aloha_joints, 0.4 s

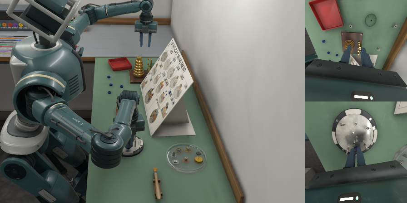R joints 86 47 -93 129 -96 87 -22, 336 -148 41, 0 1 -100, 97 24 0, 7. L joints 106 79 -91 88 93 -104 -87, 419 498 173, 0 -1 -100, 99 -12 1, 30. Torso joints 331. Base. Camera 329 -1206 935, 7 83 -55, 100 -5 5
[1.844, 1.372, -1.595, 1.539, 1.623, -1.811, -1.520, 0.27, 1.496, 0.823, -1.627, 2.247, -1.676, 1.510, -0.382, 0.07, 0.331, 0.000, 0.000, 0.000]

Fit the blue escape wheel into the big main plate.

[1.845, 1.372, -1.595, 1.538, 1.623, -1.811, -1.521, 0.27, 1.482, 0.821, -1.636, 2.243, -1.696, 1.501, -0.383, 0.00, 0.331, 0.000, 0.000, 0.000]
